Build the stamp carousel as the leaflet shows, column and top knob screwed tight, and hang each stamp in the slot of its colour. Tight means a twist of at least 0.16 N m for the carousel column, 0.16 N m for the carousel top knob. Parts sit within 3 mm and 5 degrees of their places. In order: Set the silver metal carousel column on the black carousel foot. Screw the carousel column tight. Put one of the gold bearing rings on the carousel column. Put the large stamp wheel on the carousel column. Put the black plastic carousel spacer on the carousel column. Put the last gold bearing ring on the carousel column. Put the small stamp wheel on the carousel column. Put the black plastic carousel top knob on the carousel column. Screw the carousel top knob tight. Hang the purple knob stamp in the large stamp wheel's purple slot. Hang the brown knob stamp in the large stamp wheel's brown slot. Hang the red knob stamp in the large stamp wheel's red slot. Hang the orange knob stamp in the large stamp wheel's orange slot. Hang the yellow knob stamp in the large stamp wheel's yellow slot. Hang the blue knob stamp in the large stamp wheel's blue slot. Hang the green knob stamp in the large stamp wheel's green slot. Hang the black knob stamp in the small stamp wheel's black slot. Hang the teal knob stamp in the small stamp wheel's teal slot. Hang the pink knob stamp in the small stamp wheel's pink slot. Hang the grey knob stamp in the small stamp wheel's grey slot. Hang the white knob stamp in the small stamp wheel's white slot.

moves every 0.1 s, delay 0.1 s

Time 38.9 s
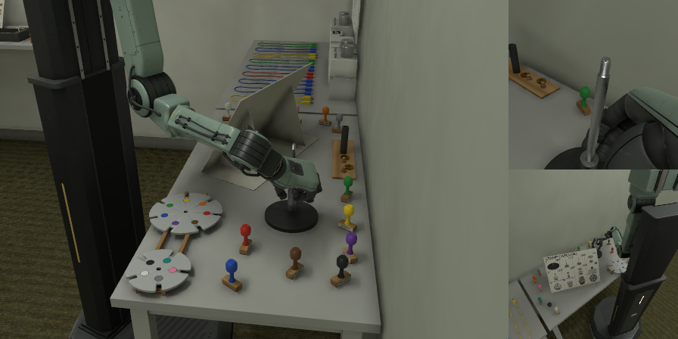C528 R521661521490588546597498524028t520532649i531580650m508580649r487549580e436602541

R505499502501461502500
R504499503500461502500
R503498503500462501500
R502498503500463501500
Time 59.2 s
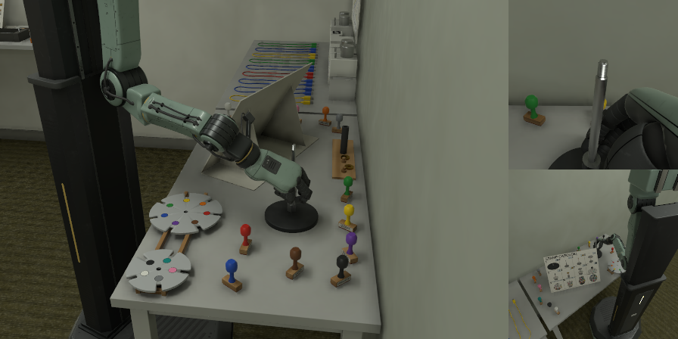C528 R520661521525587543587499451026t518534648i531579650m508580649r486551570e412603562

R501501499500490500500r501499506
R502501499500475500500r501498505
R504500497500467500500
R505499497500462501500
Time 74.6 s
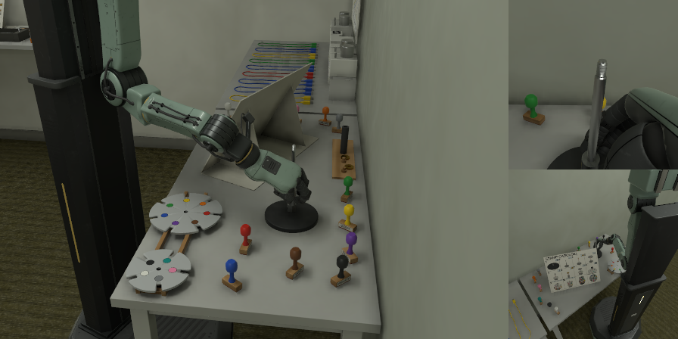C528 R520661521524587543587500451021t518536648i531576650m508577649r486551567e412603562

Rt501498500m500502500r500500508
R500501500500496500500r500499507
R502501499500483501500
R503500498500471501500r500498504
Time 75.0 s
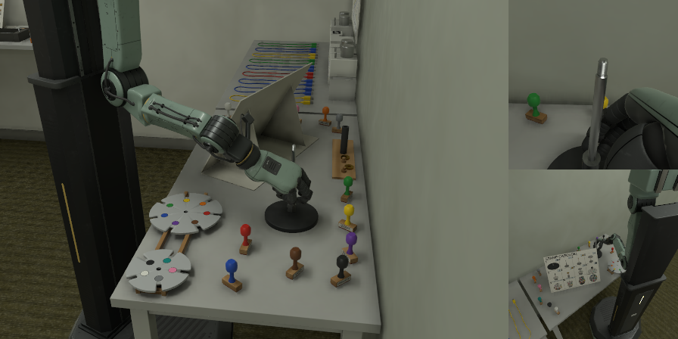C528 R520662522522587544590500457028t519533648i531580649m508580649r487549577e413603562

R505499497500464500500
R505499498501460500500r500500501
R504498498501458500500
R504498499500457501500
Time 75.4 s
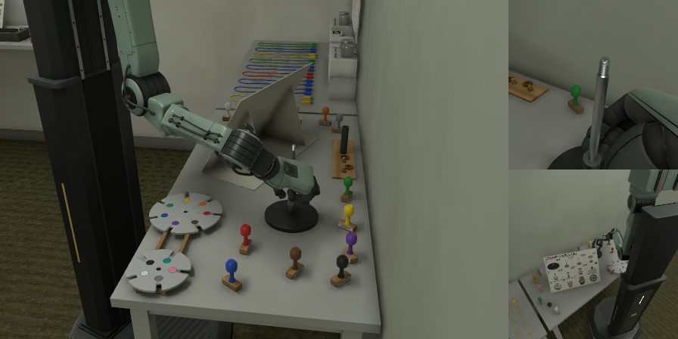C528 R521662521495587549599500510028t519533648i531580649m508580649r487548579e429604547

R505499500500457501500
R505499501500458501500
R504498502500459500500
R504498503500459500500
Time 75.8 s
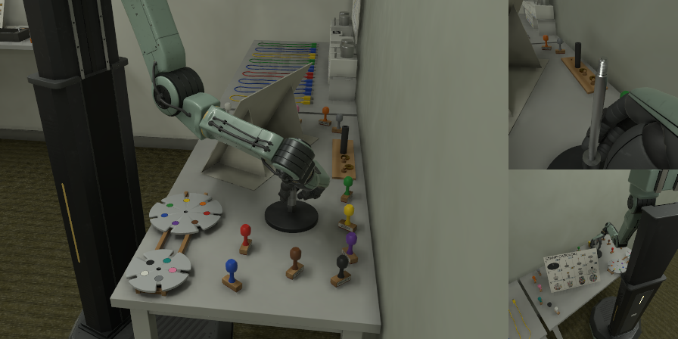C528 R521662521466587536574500568028t519533648i531580649m508580649r487548579e452597529

R504498503500459501500
R503498503500460501500
R502499504500461500500
R501499503500473500500
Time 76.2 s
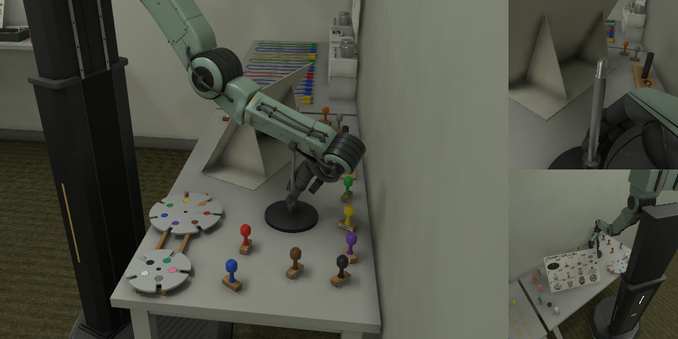C528 R521662521451587511522500598028t519533648i531580649m508580649r487548579e475584523

R501498501
R500499500500498500500
hold
hold
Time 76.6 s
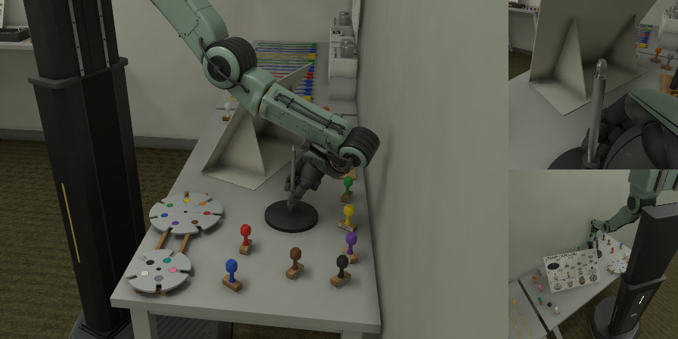C528 R521661522450587502505500600028t519533648i531580649m508580649r487548579e483578524

hold
hold
R500499500t500501501i500499501m500498501
R501499499499499501500t500505501i500495501m500495501
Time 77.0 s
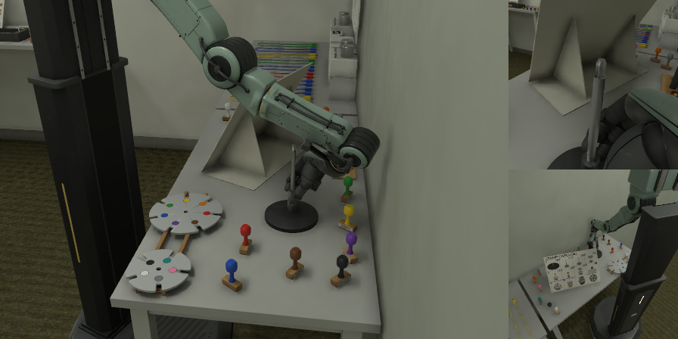C528 R522661522450587502505500600028t519533648i531580649m508580649r487548579e483578523

Rm500495500
R501500500500500500500t500505500i500494500m500494500
Rm500497500
R499500500500503500500t500504499i499497499m500498499
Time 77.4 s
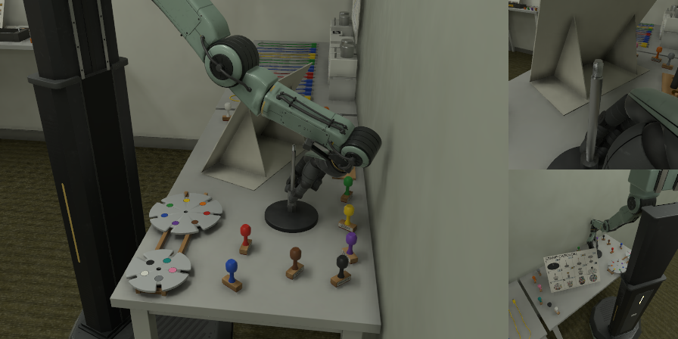C528 R522661521450586502504501600017t520538649i531574651m508574650r487548579e485577523

R499500498500516500500t501510497i499495498m500496498r500500497
R499500496500531499500t502516495i498493497m500494497r500500496
R497500496500537499500i499493497
R497500497500539500500t502515495i499491497m500493497r500500497
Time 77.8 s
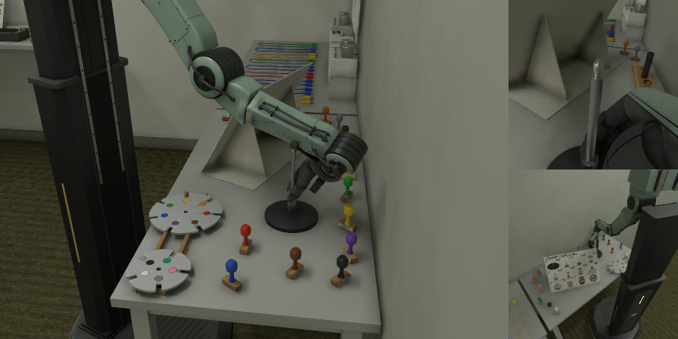C528 R522661521453587517535501594014t519540648i531573650m508573649r487549576e476583523

R497500498500539500500r500500497
R497500498500539500500r500500497
R496500499500540500500r500501497
R496500499500542499500i498492498r500501497
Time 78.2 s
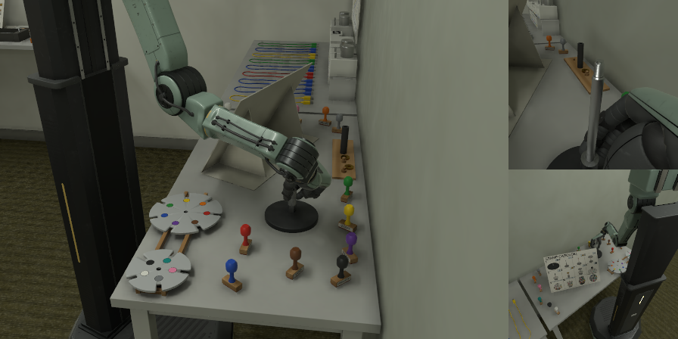C528 R521661521470587540582501558013t519540648i532572650m508573649r487549573e454596528

R496500500500542499500
R496500501500542500500t503515496r500501497
R496501502500542500500
R497501503499539500500
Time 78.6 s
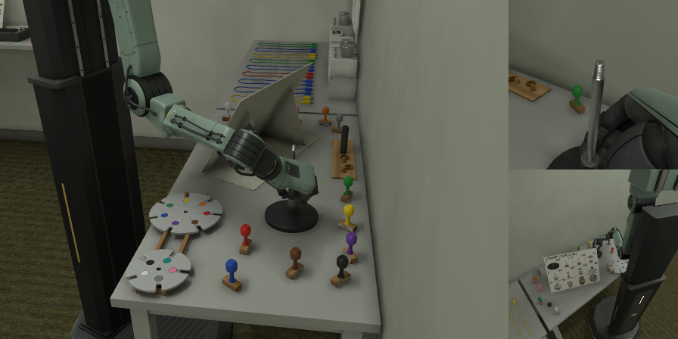C528 R521661521501587550600501497013t518540648i531572650m508573649r487550569e431603545

R497501503499536500500t504516495r500502499
R498501503499528499500
R500500502500514499500
hold
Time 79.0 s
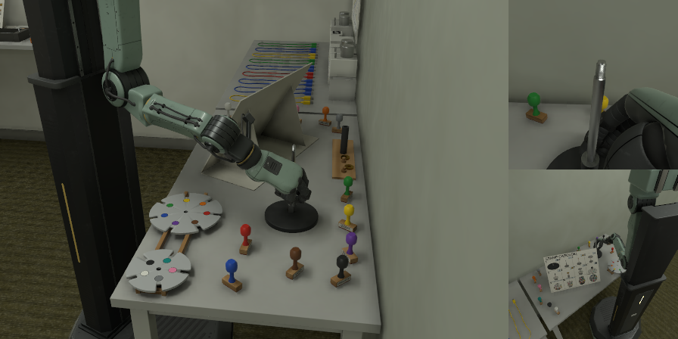C528 R520661521523587544588500452013t518540648i531572650m508573649r487552568e414604561

hold
R501500501t504512497i499494498m499494498
Rt502505499i499498499m500498499
Rt500499500i500501500m500501500
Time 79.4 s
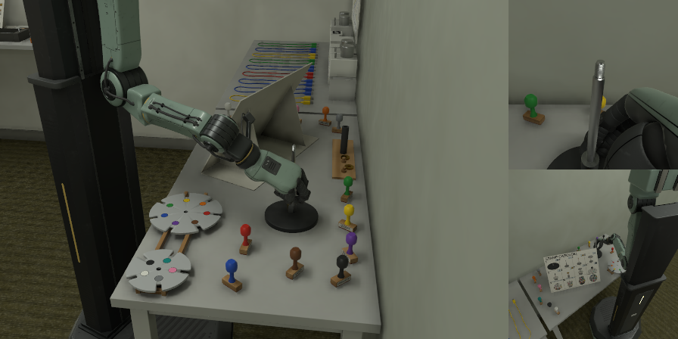C528 R520661521524587544587501451013t518540648i531572650m508573649r487552568e412603562

hold
Ri500501500m500501500
Rt501500500i500501500m500501500
Rt500498500i500503500m500503500
Rt501495500i500506500m500506500r500499503
Rt501494500m500506500r500498506
